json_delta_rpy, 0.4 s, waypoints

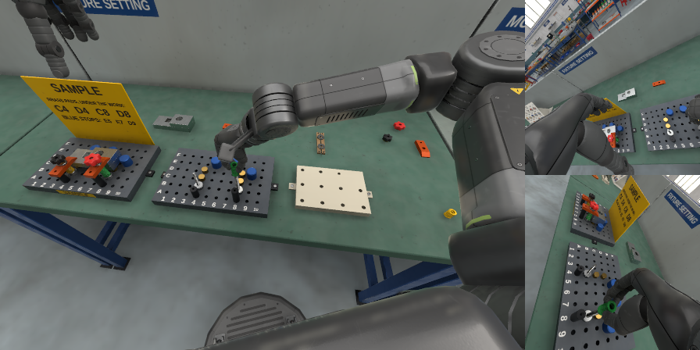R 426 -19 143, 0 0 -100, 76 65 0, 11, tips 15 31 124, 24 56 125, 6 58 125, -10 43 56, -22 42 51. L 429 166 429, 0 0 -100, -100 0 0, 96, tips 15 12 123, 21 -106 124, 4 -106 125, -13 -107 122, -28 -104 102. Base. Head -12 51. Camera 72 -15 547, 60 -13 -79, -21 -98 0

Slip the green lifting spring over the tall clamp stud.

{"right": {"position": {"x": -0.1, "y": 0.2, "z": -9.5}, "grip": 0.00, "thumb": {"thumb_x": 3.0, "thumb_y": 10.0, "thumb_z": -3.0}, "index": {"index_x": -1.5, "index_y": -6.1, "index_z": -2.2}, "middle": {"middle_x": 0.0, "middle_y": -3.3, "middle_z": -1.3}, "ring": {"ring_x": -0.1, "ring_y": 0.2, "ring_z": -0.1}, "little": {"little_x": 0.6, "little_y": -0.4, "little_z": 0.1}}, "left": {"position": {"x": -0.1, "y": 0.0, "z": 0.0}}}
